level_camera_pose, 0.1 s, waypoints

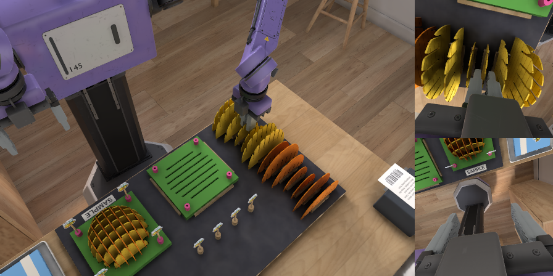R -336 545 387, 0 100 0, -83 0 -56, 94. L 105 757 570, 0 100 0, -64 0 77, 12. Base. Camera 847, -1 82 57, 100 1 0
R416636347500600500417500444094 L526689393500600500436500577012 B500500500

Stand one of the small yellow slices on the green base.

L526689393500600500436500577000
